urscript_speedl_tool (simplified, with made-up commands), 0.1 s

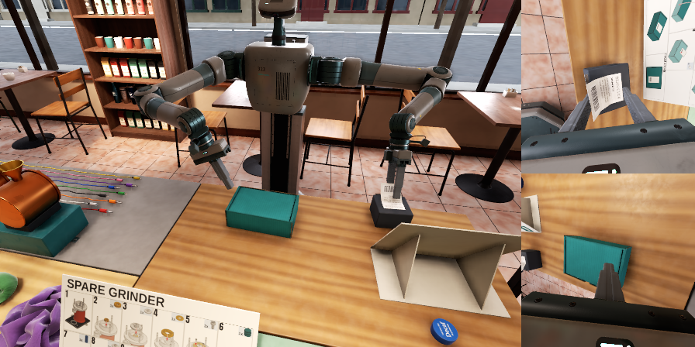R -117 586 802, 41 90 -11, -87 43 23, 0. L 495 646 829, -4 93 -38, -10 -38 -92, 67. Base. Camera 756, 0 56 83, 100 1 0

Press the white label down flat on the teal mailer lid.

right: speedl(in_tool([0.000, 0.000, 0.000, 0.00, 0.00, 0.00]), a=5)
right: rq_move(255)
left: speedl(in_tool([0.000, -0.039, -0.001, 0.00, 0.00, 0.00]), a=5)
left: rq_move(152)
set_base([0.000, 0.000, 0.00])
